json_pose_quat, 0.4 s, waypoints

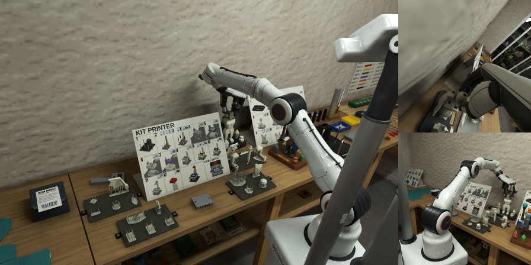R 776 148 198, 3 -9 -100, 38 -92 10, 21, tips 20 46 176, 34 88 177, 8 88 178, -14 61 80, -31 59 72. Base. Camera -479 646 853, 83 -22 -51, -22 -97 6
{"arm": {"position": [0.776, 0.148, 0.198], "rotation": [0.049, 0.980, 0.193, 0.008], "gripper": 0.021, "thumb": [0.020, 0.046, 0.176], "index": [0.034, 0.088, 0.177], "middle": [0.008, 0.088, 0.178], "ring": [-0.014, 0.061, 0.080], "little": [-0.031, 0.059, 0.072]}, "base": [0.000, 0.000, 0.000]}

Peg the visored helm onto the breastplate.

{"arm": {"position": [0.776, 0.148, 0.196], "gripper": 0.007, "thumb": [0.023, 0.066, 0.170], "index": [0.032, 0.077, 0.174], "middle": [0.008, 0.079, 0.174], "ring": [-0.014, 0.061, 0.079], "little": [-0.030, 0.059, 0.073]}}
